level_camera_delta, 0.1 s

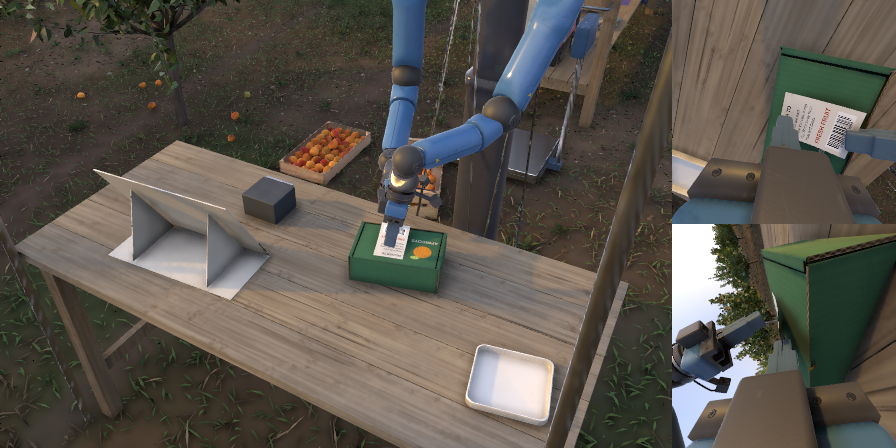R 130 1016 1308, 0 27 -96, 5 96 27, 0. L 104 995 1211, -17 98 -13, 24 17 96, 0. Base. Camera 1120, -2 61 79, 100 3 0

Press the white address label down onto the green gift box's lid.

R500501500501500499499 L500511500 B500500500
